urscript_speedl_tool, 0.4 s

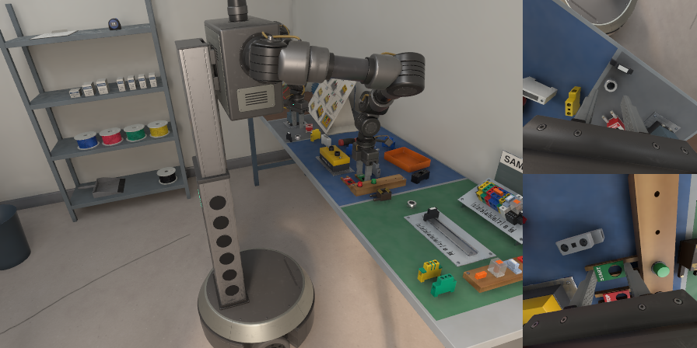R 339 677 1167, 0 100 0, 26 0 -96, 49. L 131 622 1610, 0 100 0, -57 0 82, 41. Base. Camera 698, -4 48 88, 100 8 0

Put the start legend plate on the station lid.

speedl(in_tool([-0.002, -0.018, -0.145, 0.00, 0.00, 0.03]), a=5) # right
rq_move(165) # right
speedl(in_tool([0.000, 0.000, 0.000, 0.00, 0.00, 0.00]), a=5) # left
rq_move(161) # left
set_base([0.000, 0.000, 0.000])
